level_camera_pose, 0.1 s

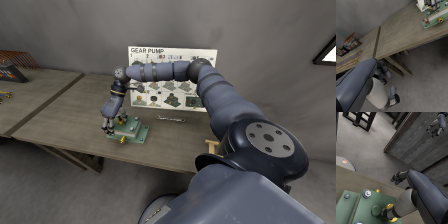R -226 440 322, -3 100 -8, -44 -9 -89, 75, tips 15 8 126, 24 98 126, 6 98 125, -10 40 66, -22 39 60. L -532 314 -82, 0 100 1, 20 1 -98, 9, tips 18 -30 107, 18 -64 108, 6 -43 74, -10 -40 66, -22 -39 60. Base. Head -42 48. Camera 1414, 0 74 67, 100 0 0
R443610331497600492456491411075t500500500i500500500m500500500r500500500l500500500 L367578229500600501520501402009t500500500i500500500m500500500r500500500l500500500 B500500500 E500500

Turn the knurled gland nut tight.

R442611334496600492457491410096t476467487 L366579231500600500520500402009i500500499m501500500
